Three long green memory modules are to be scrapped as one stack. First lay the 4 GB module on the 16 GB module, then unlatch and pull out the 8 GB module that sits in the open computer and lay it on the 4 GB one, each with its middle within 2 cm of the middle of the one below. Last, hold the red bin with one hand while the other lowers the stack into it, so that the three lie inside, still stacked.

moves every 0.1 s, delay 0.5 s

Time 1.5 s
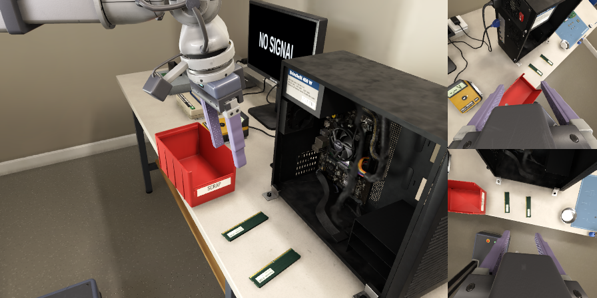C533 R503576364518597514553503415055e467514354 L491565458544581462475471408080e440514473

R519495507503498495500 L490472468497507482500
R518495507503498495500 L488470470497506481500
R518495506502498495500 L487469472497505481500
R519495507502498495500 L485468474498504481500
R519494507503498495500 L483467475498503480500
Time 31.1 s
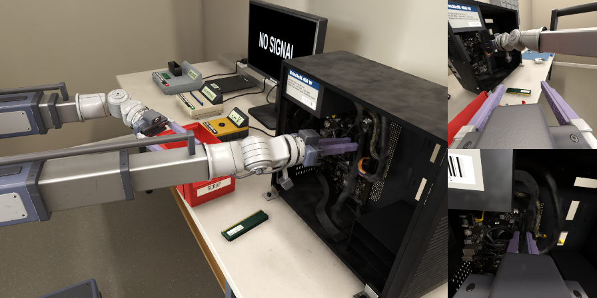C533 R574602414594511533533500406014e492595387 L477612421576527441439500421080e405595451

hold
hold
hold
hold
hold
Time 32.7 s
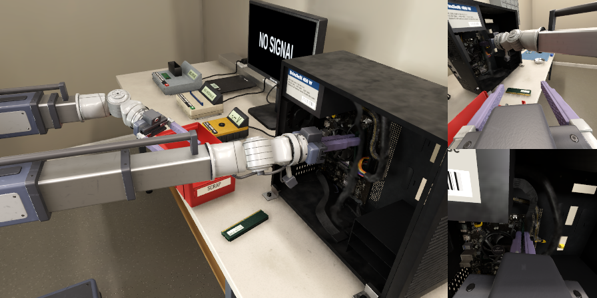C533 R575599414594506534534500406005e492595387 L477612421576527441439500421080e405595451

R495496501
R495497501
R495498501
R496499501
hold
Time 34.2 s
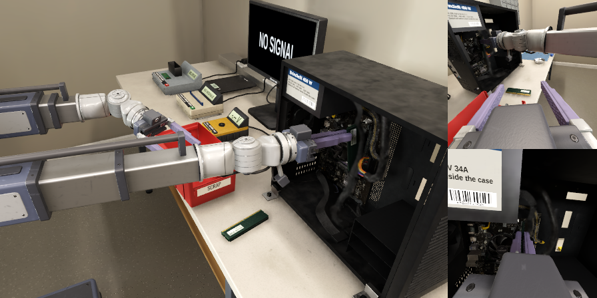C533 R567597413594502533533500406005e485595386 L477612421576527441439500421080e405595451

R459513492507497509500
R452510491511495510500
R452505493513494509500
R458500495515492508500 L500498500500500499500
R468495496515491506500 L501496500500500498500
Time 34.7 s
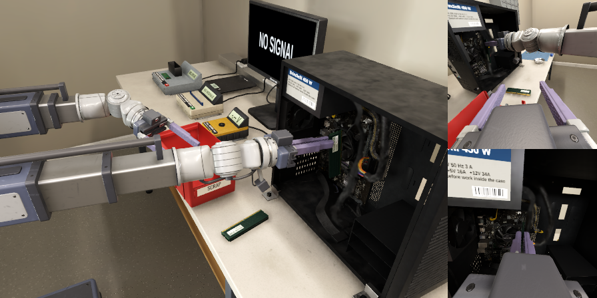C533 R555600410593508535535504406005e473595382 L477612421576527441439500421066e405595451

R478492497515491505500 L503492499499501496500
R486489497516491504500 L505486498499501493500
R491487497516491504500 L507481497498501491500
R494486497516491504500 L507479496498502490500
R494486498515491505500 L507479497499502489500
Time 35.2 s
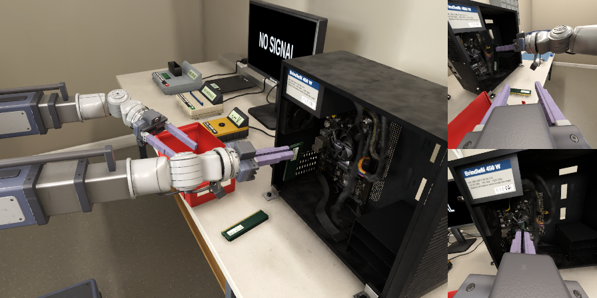C533 R533603406587512548543532416005e454595371 L477612421577526441439501421054e405595451

R494487497515490505500 L507479497499502489500
R494487497514490506500 L508479498498501490500
R494487496514490506500 L509480498498501490500
R494487497514490507500 L513481500499502490500
R494487497514489507500 L519483503500503490500
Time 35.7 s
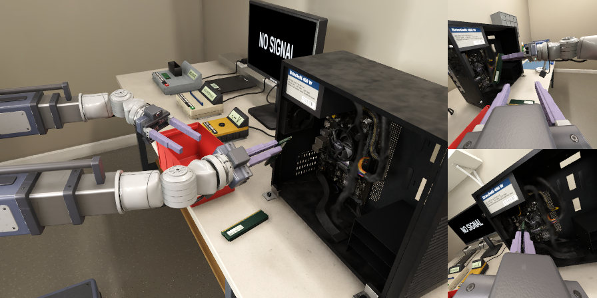C533 R528597405577502564551557436005e455595362 L480603419578512439438509422054e407595451

R494487497513489507500 L523488507501502492500
R494487497513489508500 L526493509502502494500
R494488497512489508500 L526496510502503496500
R494488497512489508500 L527498512502503497500
R494488497511490508500 L524499511502503498500
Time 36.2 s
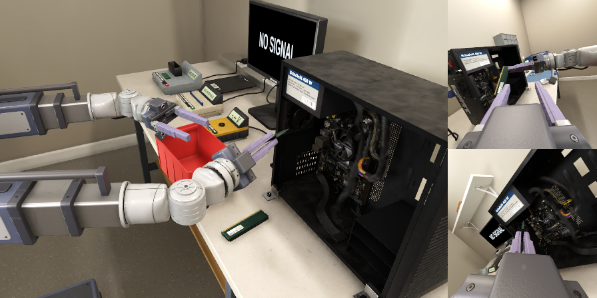C533 R525591403564493577553577464005e460595354 L487594419577497436437519424054e415595452

R495491498508492506500 L518500508502502499500
R497493498505495504500 L511500505
L504499502501500499500
L500499501
hold
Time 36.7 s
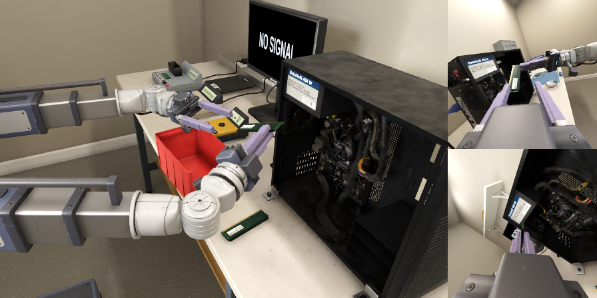C533 R522585401550483585544589492005e465595349 L501592424573494432435526428054e431595459

hold
L503497497499500500500
L506496493499500499500
L510494489498501498500
L511493488
L510494490498500499500
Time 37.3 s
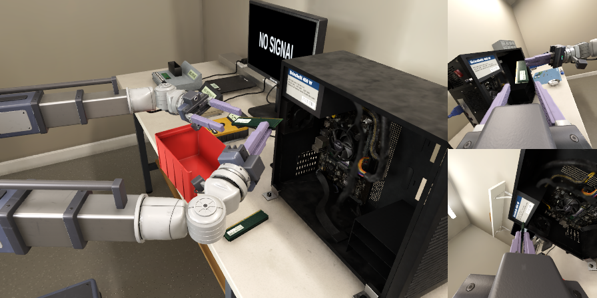C533 R521584401547481586541591498005e467595348 L504592425572495431435528429054e434595461

L506495493499500499500
L503497496
hold
hold
L499499500500500500460
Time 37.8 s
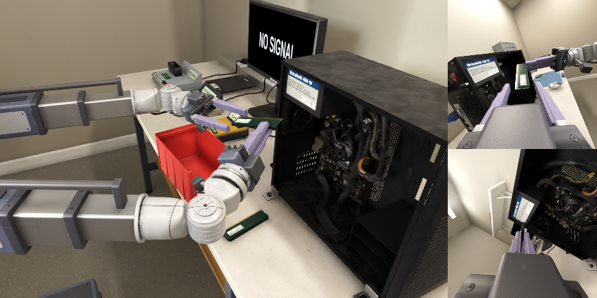C533 R521584401547481586542591498005e467595348 L509590420572491431435527429054e439595457

L499499500500500500460
L499499501500500500460
hold
L499499500500500500460
L499499500500500500461
hold
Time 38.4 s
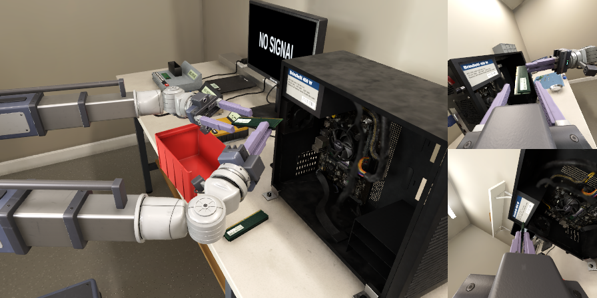C533 R521584401547481586542591498005e467595348 L510590419572490431435527429054e440595456

hold
hold
hold
R499499500500500500540
R499499500500500500540
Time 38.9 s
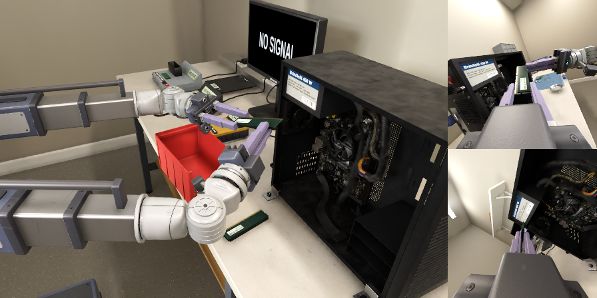C533 R521584401547481586541591498005e467595347 L509590419572491431435527429032e440595456

R499499500500500500540
R500499501500500500540
R500499501500500500540
R499499500500500500537
hold
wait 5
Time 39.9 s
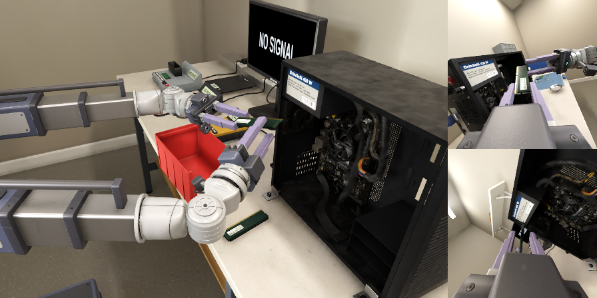C533 R521584401547481586541591497040e467595347 L509590419572491431435527429032e440595456

R498498499
R495498495501501501500
R494499497502505503500 L500498500495501504500
R494500505503509507500 L500498500488502511500
R495502513504512509500 L499499501479503520500
R495504516505514511500 L499499501471504527500
R495505516505515511500 L499499500468504531500
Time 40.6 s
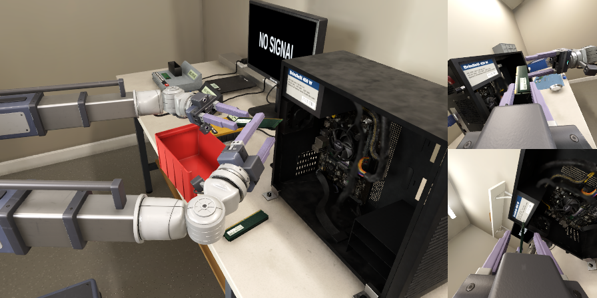C533 R520584400547481586541591498050e466595347 L509590419572491431435527429032e440595456

R495507516505515511500 L500499500467504532500
R496507515505513510500 L499499500466504532500
R496506512504510508500 L499498500466505532500
R498504507502506505500 L499498500466505532500
R499502502501503502500 L500499500466504532500
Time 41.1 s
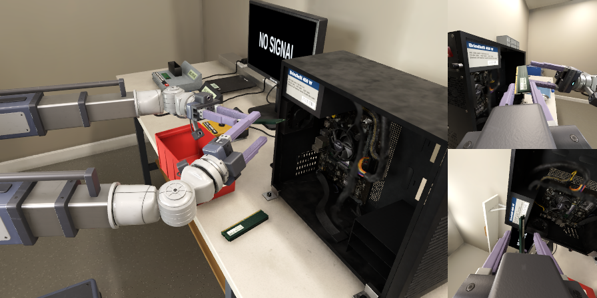C533 R518586405567484572525597498050e451595358 L510590419571490431431472433032e440595456

L500499500470504529500
R499499500 L500499500476503523500
L500499501485502514500
L499499500493501506500
hold
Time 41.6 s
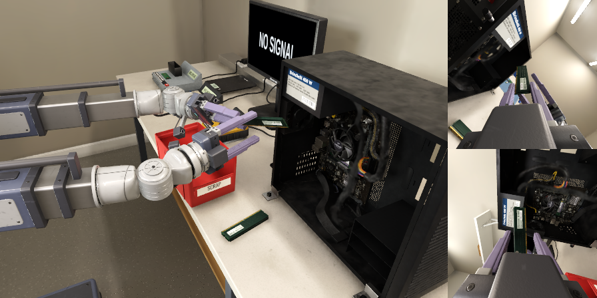C533 R517589410579489560513599501050e442595368 L509589419572490431464410475032e440595456

hold
hold
R502499503
R505498507
R506498508
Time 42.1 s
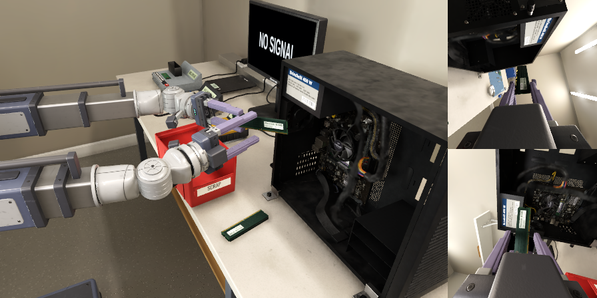C533 R516589410579489560513599501050e442595368 L509590419572491431486401499032e440595456

R504498507
R502499504
hold
hold
R499499500500500499460
R499498500500500499460
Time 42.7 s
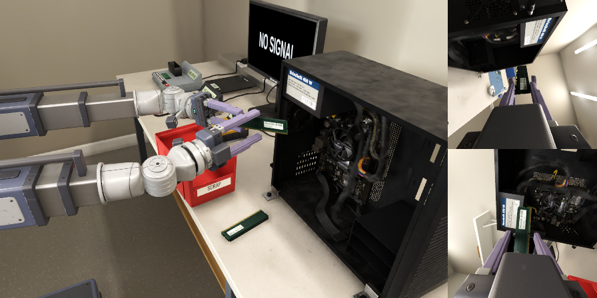C533 R519588413579488560513599501050e445595370 L510590419572491431486401499032e440595456

R499499500500500500460
hold
R500499500500500500460
hold
hold
hold
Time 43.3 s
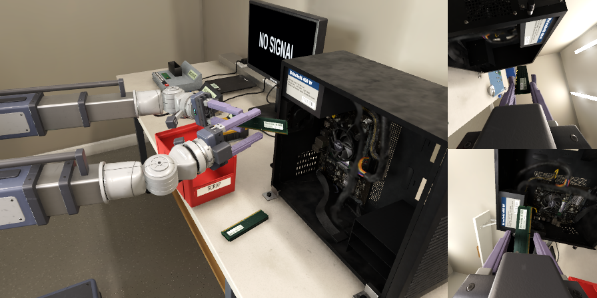C533 R519588413579488560514599501035e445595371 L509590419572491431486401499032e440595456

hold
hold
L499499501500500500518
hold
hold
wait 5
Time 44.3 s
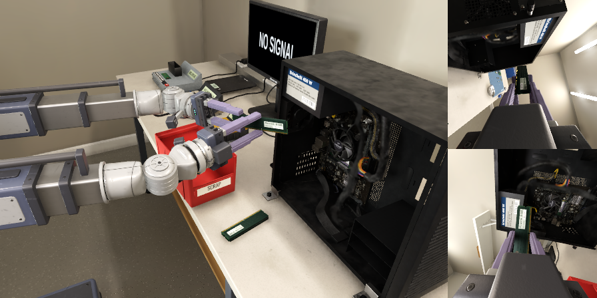C533 R519588413579488560514599501032e445595371 L510589419572490431486401499034e440595456

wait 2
R502502498498500500500 L495500504501501499500
R508508494493499500500 L485502512504501498500
R509514493488497500500 L478504518508502495500
R505519494485496499500 L474507518512503493500
R500523496482495499500 L475509517514504492500
R497524498482494499500 L477510515515504491500
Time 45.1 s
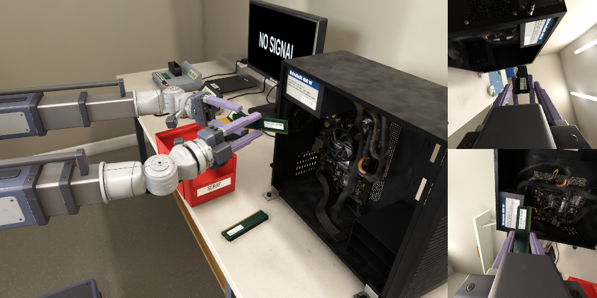C533 R520589413579490560514599499032e445595370 L508590420571491430485401498050e440595457

R496524499482494499500 L479510514515504491500
R496524499482494498500 L480510513515505491500
R496523498482493498500 L480510512514505491500
R496523498483493498500 L480510512514505491500
R496523498483493498500 L480510512514505491500
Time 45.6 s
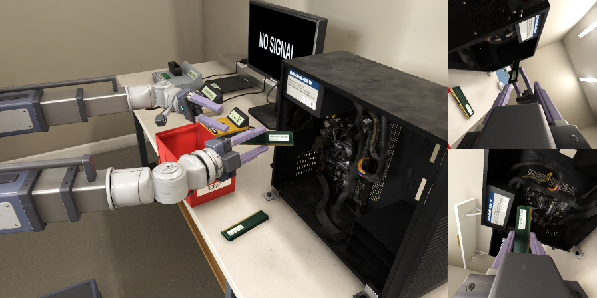C533 R521599410574505567516595475032e450595365 L497594428567497426473406480050e431595467

R495523498482493498500 L480510513514506490500
R495524498482493498500 L481510512513506490500
R496524498482493498500 L481511512513505491500
R496524498482493498500 L480512512514505490500
R496524497482494499500 L480513513514505490500
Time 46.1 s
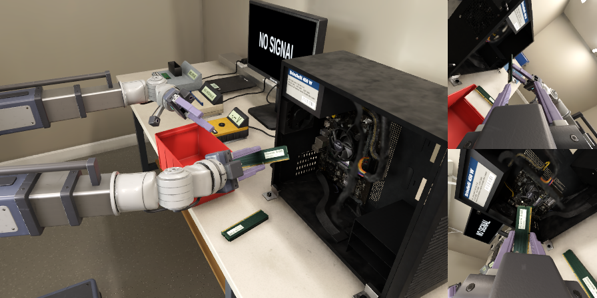C533 R519612409566527570525580446032e453595363 L485600436560507420454422458050e426595475

R496523497482494499500 L481513514514504490500
R496522497483494498500 L481513513514504491500
R496521496482494498500 L481513513514504491500
R496521496482494499500 L481513513514505491500
R496521496482494499500 L480513513514505491500
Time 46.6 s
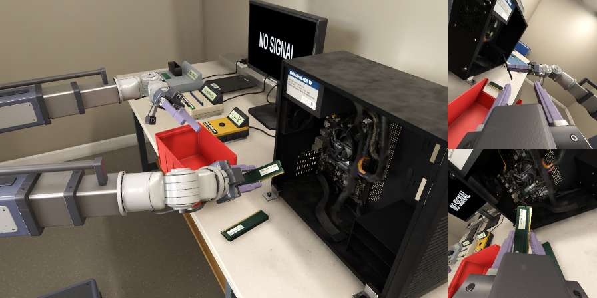C533 R517624408559546567534560428032e456595364 L476606442555516418438442447050e420595481

R496520496482494500500 L481513513514505491500
R496519496482494500500 L480513514514506490500
R496518496483493501500 L481513514514506491500
R496518496483492501500 L481513513513506491500
R496517495483492502500 L483512512512506492500
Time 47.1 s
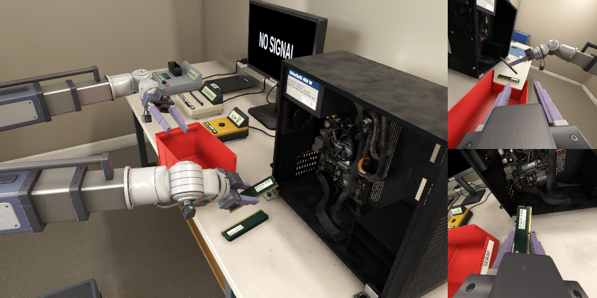C533 R515637406553566553546531417032e457595368 L465614450552529419425471441050e412595486

R496514496485493502500 L487508509509505494500
R497510497488494503500
R498505498493496502500 L498500500
R499502499497498501500 L500500499501500500500
L500500500
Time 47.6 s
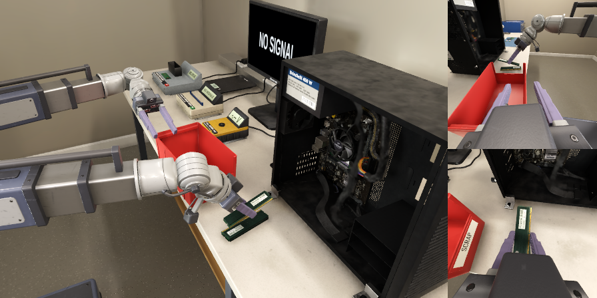C533 R513646404546580539555508417032e460596374 L456620456549538422416495445050e405596490

hold
hold
hold
hold
hold
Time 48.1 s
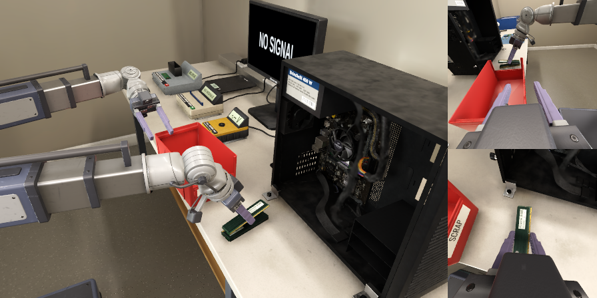C533 R513649403542585531560500420032e462595377 L455621457549541423415500447050e404595490

hold
R500502499498500502500
R500505499497500504500
R500507500495500506500
R500508500495500507500
R500507500495500506500
R499504500496500505514
R499502500
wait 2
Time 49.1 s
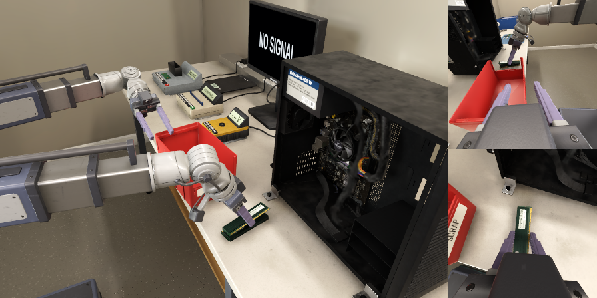C533 R513651403536589527560500420032e467595380 L455621457549541423415500447050e404595491

hold
hold
R500502500498500503500 L500504500502500502490
R500504500496500506500 L499509500504500503500
R500506500494500508500 L500514499507500504500
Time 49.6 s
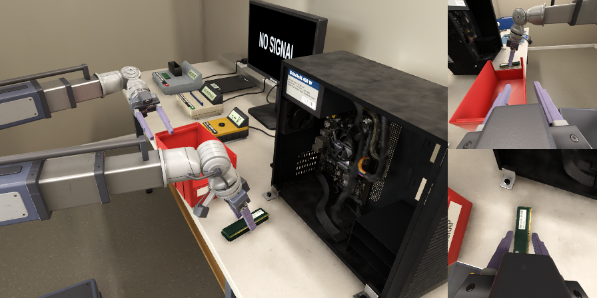C533 R513653403531592523560500420046e469595382 L455621457549541423415500447050e404595491

R499507500493500509500 L500517499508500505500
R499505500493500509500 L500515500507500505500
R500503500495500507500 L499511501505500503500
L499505500503500502500
R500500499499500501500
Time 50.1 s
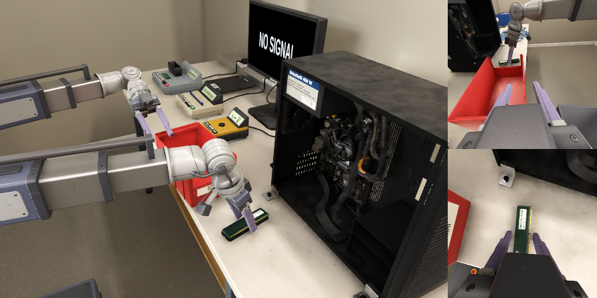C533 R513655403523596517560500420046e473595385 L455626457546548426415500447040e405595489

hold
R499499499500500500460
R499499499500500500460
R499499499500500500460
hold
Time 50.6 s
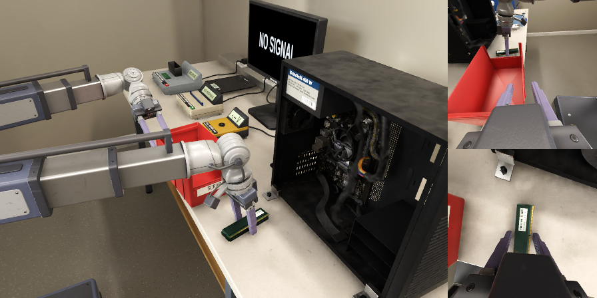C533 R513657403515598511560500420046e480595389 L455629457544554429415500447040e406595487

hold
R500499500500500500462
R500499500
hold
hold
hold
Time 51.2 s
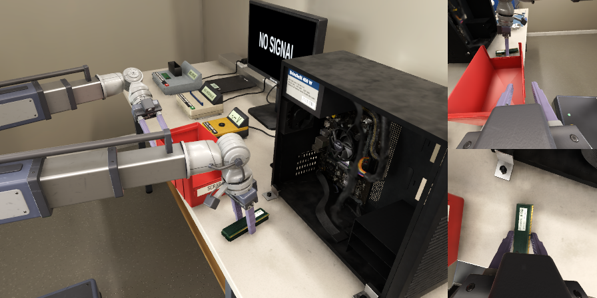C533 R513657403515598511561500420033e479595389 L455630457544554429415500447040e406595487

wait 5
L501500499
hold
L500499500
hold
L500499500
R500497500 L500498500
R500496500 L500496500
R500495500 L500495500
